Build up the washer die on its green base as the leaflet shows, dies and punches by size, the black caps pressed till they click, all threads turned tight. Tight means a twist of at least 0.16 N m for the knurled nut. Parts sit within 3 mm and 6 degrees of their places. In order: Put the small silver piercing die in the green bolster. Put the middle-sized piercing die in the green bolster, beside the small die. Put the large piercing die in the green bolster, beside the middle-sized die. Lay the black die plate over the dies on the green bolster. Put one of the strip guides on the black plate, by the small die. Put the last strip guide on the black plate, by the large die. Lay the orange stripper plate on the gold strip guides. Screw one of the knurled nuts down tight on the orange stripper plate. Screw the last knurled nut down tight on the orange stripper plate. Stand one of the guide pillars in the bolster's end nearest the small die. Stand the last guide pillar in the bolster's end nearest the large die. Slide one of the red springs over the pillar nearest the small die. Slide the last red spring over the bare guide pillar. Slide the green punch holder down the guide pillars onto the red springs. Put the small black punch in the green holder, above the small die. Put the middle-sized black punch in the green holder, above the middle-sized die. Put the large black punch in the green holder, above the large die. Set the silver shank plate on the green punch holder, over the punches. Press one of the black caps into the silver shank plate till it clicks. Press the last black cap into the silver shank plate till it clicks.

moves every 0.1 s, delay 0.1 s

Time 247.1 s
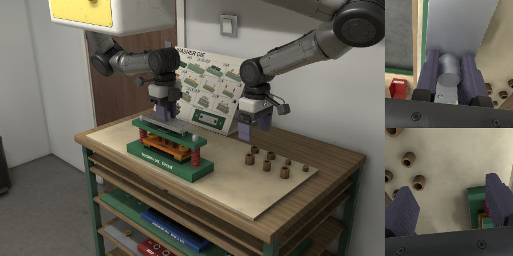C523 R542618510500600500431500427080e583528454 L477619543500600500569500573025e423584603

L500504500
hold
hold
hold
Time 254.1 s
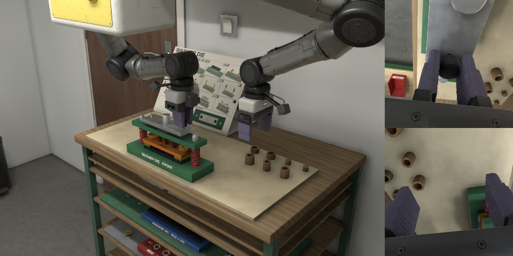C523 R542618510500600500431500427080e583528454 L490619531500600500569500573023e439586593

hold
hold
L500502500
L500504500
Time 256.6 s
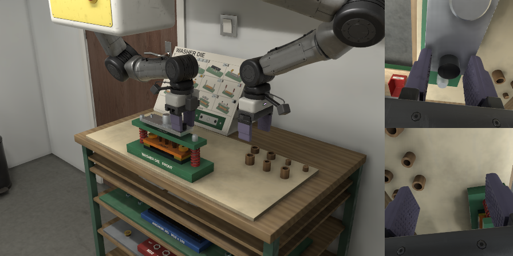C523 R542618510500600500431500427080e583528454 L490621531500600500569500573040e438586593

L499477503
L494473519e504489524
L488477538e502475549
L484486554e491469561
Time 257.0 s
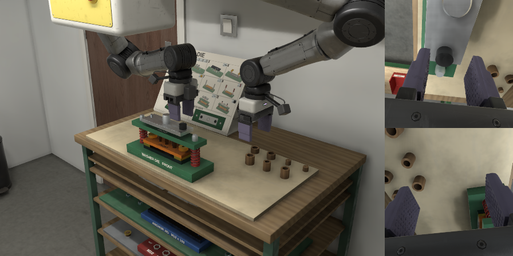C523 R542618509500600500431500427080e583528454 L488611538500600500569500573050e439581602

L482496559e474472556
L481509557
L482518555
L483526554
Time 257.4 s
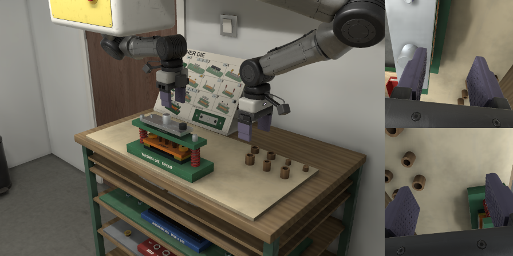C523 R542618510500600500431500427080e583528454 L480613562500600500569500573050e425571622

L484529553e455485521
L484531551e457487515
L484532550
L484532551
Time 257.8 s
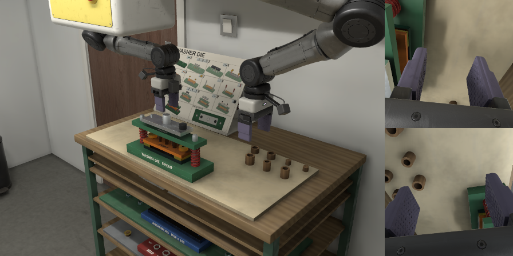C523 R542618510500600500431500427080e583528454 L474626584500600500569500573050e408565630

L483531551
L483531551
L484530549
L488523539
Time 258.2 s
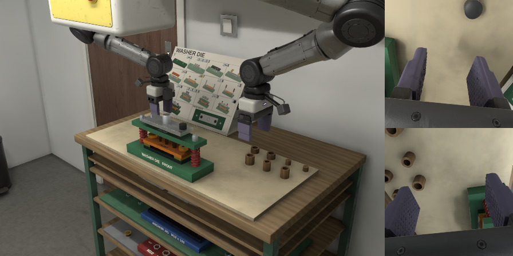C523 R542618510500600500431500427080e583528454 L467639605500600500569501573050e398560633

L492515527
L496508514
hold
hold
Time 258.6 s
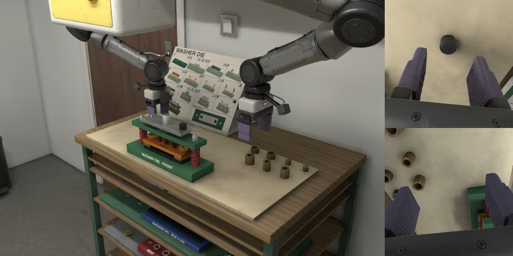C523 R542618510500600500431500427080e583528454 L464644612500600500569500573050e396558633

hold
L500509499
L500519498
L500524498
L500523499
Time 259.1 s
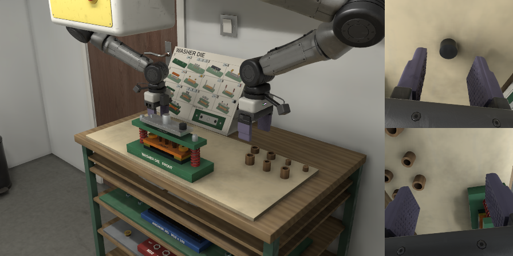C523 R542618510500600500431500427080e583528454 L464649612500600500569500573050e397561631

L500518500
L500512500
hold
hold
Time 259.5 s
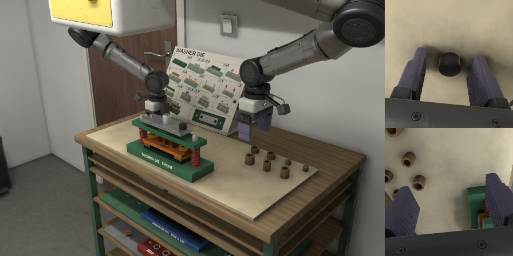C523 R542618510500600500431500427080e583528454 L464655612500600500569500573050e399564629

L500500500
L500500500500500500464
hold
hold
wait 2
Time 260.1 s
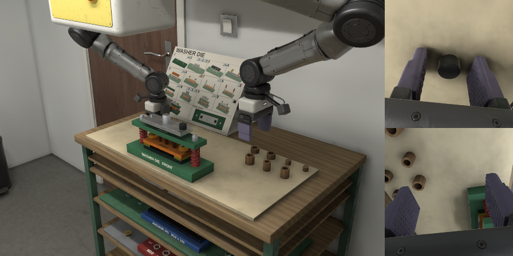C523 R542618510500600500431500427080e583528454 L464655612500600500569500573044e399564629

hold
hold
hold
hold
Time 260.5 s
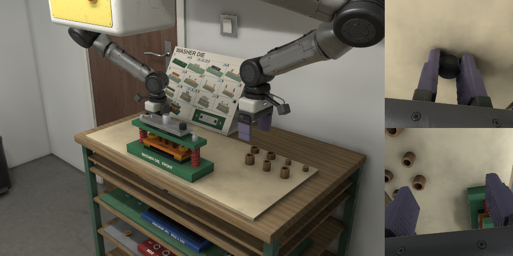C523 R542618510500600500431500427080e583528454 L464655612500600500569500573023e399564630

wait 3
L500489497
L500477492
L500467479e495491507
L500463465
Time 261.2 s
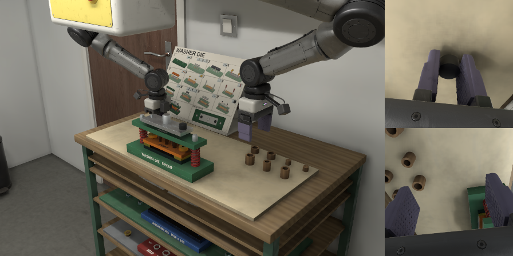C523 R542618510500600500431500427080e583528454 L464649609500600500569500573023e397561631

L500461456
L499461454
L500462455
L500462454
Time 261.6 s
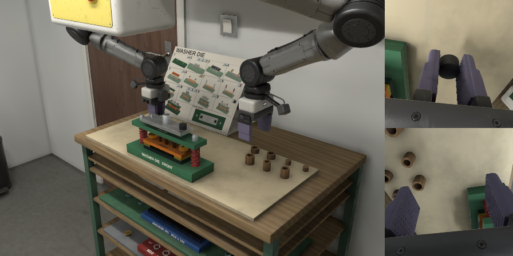C523 R542618510500600500431500427080e583528454 L464633592500600500569500573023e397562631

L500462453
L500463452
L500471449
L500480447
